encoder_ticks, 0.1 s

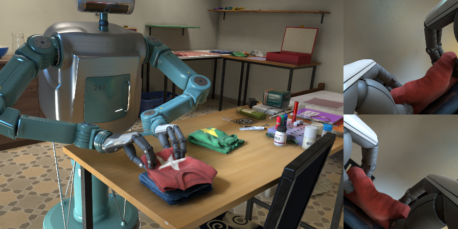R joints 61 50 -78 110 -42 -45 108, 631 -150 61, 74 26 -62, 62 12 78, 6, tips 15 37 124, 21 58 125, 4 58 124. L joints 80 13 -101 93 -29 -73 108, 633 -53 61, 75 -22 -62, -62 8 -78, 6, tips 15 -37 124, 21 -58 125, 4 -58 125. Torso joints 167. Base. Camera 1267 -648 440, -71 64 -28, 66 75 4
2745,2615,1165,3302,1564,1540,3276,6,15,37,124,21,58,125,4,58,124,2955,2192,902,3110,1718,1216,3278,6,15,-37,124,21,-58,125,4,-58,125,167,0,0,2048

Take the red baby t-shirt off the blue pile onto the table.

2745,2615,1165,3302,1564,1540,3276,13,15,33,125,21,60,125,4,60,125,2955,2192,902,3109,1718,1216,3278,12,15,-33,124,21,-60,125,4,-59,126,167,0,0,2048
